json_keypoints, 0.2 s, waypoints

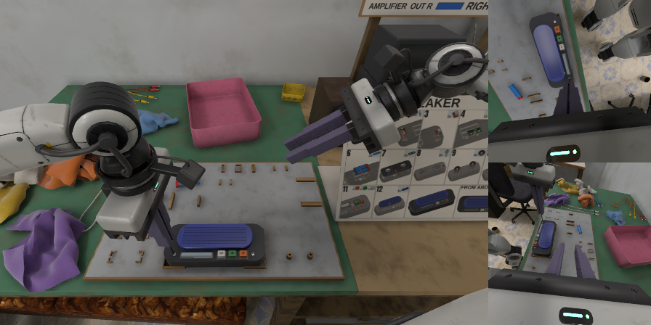R 440 -232 213, 31 71 -63, 93 -37 4, 26. L 390 40 122, 0 0 -100, -91 41 0, 2. Base. Head -19 45. Camera 147 -27 524, 67 -23 -71, -33 -94 0
{"right": {"points": [402.7, -317.0, 288.7, 418.4, -223.1, 212.1, 461.0, -240.1, 213.7]}, "left": {"points": [389.5, 39.8, 242.2, 379.7, 44.3, 122.2, 399.8, 35.1, 122.2]}, "base": [0.0, 0.0, 0.000], "head": [-0.339, 0.787]}

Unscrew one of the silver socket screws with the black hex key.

{"right": {"points": [402.7, -316.9, 288.9, 418.3, -223.1, 212.3, 461.0, -240.1, 213.9]}, "left": {"points": [390.6, 39.5, 242.0, 384.6, 47.3, 122.0, 396.9, 31.5, 122.0]}}
